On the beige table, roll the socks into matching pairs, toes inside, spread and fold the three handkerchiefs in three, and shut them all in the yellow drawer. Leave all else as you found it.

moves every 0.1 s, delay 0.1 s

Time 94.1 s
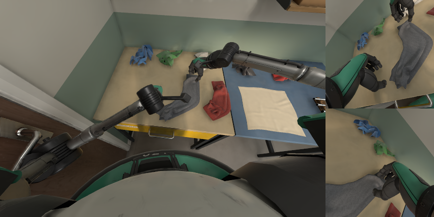C562 R546610359500600500461500592042t515518624i521575625m504575625r487576621l472578610e615545279 L496609315500600500505500400042t515481624i521425625m504424625r487424622l473422609e422589258 E492557

hold
Rm500501500 L498500499500500500500
L498499500
hold
L499499499
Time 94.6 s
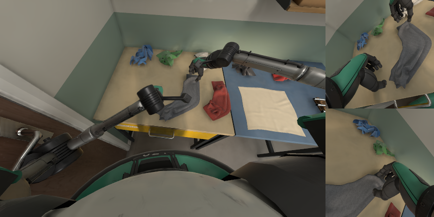C562 R547610360500600500464500593042t515518624i521575625m504576625r487576621l472578610e615545279 L497609315501600500504500400042t515481624i521425625m504424625r487424622l473422609e423589258 E492557

Le503503496
Le505506493
Le506507491
hold
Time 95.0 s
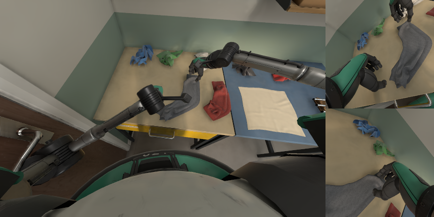C562 R547610361500600500464500593042t515518624i521575625m504576625r487576621l472578610e616545280 L497609315501600500504500400042t515481624i521425625m504424625r487424622l473422609e425590257 E492557

R500500500
hold
hold
hold
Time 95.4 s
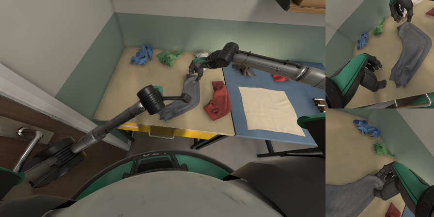C562 R547610361500600500464500593042t515518624i521575625m504576625r487576621l472578610e616545280 L497609315501600500504500400042t515481624i521425625m504424625r487424622l473422609e425591256 E492557

hold
L499497501500501498500e502503494
L497495502499502497500e504507487
L492493503499502495500e506511480
L486493505500502494500e508513473
